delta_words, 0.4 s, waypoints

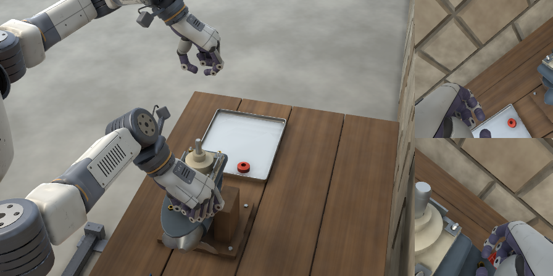R -43 835 814, 0 100 0, 96 0 -29, 5, tips 18 32 107, 21 61 108, 7 44 67, -10 42 59, -22 41 54. L -32 724 1144, 0 100 0, -95 0 30, 5, tips 17 -32 106, 18 -61 108, 6 -43 75, -10 -40 66, -21 -39 60. Base. Camera 1012, -2 62 78, 100 3 0

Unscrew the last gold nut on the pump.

R up 2 close 1t500500500i498500499m499500507r500499505l500500504 L close 1t500500500i499500500m500500500r500500500l500500500 B500500500
